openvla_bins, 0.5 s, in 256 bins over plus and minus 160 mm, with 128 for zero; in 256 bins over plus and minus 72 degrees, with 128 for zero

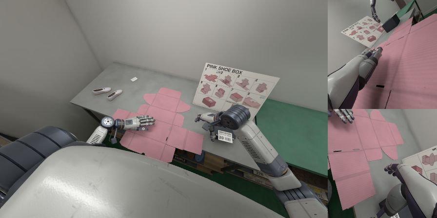R 219 112 595, 7 74 67, -34 -61 71, 96, tips 15 -23 117, 22 116 118, 4 117 119, -13 117 115, -28 114 95. L -147 136 746, 38 42 82, -88 42 20, 29, tips 55 -104 74, 27 -144 97, 5 -153 102, -18 -145 98, -39 -120 88. Base. Head 21 56. Camera 1531, 0 -56 -83

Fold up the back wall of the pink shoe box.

124 122 114 110 82 170 255 128 128 128 128 128 128 128 128 128 128 128 128 128 128 128 150 139 129 128 129 128 78 128 128 128 128 128 128 128 128 128 128 128 128 128 128 128 128 128 128 128 128
